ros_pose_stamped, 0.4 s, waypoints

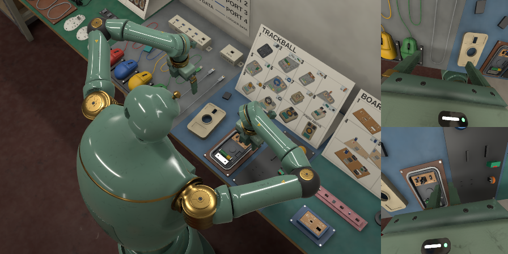R 446 -107 77, 1 1 -100, 2 -100 -1, 20. L 434 237 154, 0 -1 -100, 0 -100 1, 110. Base. Camera -178 -669 1551, 30 45 -84, 74 -67 -9
right_pose: {position: {x: 0.4459, y: -0.1073, z: 0.0775}, orientation: {x: -1.000, y: -0.010, z: -0.007, w: 0.003}}
right_gripper: {position: 0.0196}
left_pose: {position: {x: 0.4338, y: 0.2371, z: 0.1538}, orientation: {x: 1.000, y: 0.000, z: 0.001, w: 0.004}}
left_gripper: {position: 0.1100}
base: {forward: 0.0000, left: 0.0000, turn_left: 0.000}

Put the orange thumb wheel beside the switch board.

right_pose: {position: {x: 0.4135, y: -0.2455, z: 0.0686}, orientation: {x: -1.000, y: -0.010, z: -0.004, w: 0.002}}
left_pose: {position: {x: 0.4337, y: 0.2370, z: 0.1538}, orientation: {x: 1.000, y: 0.000, z: 0.002, w: 0.004}}
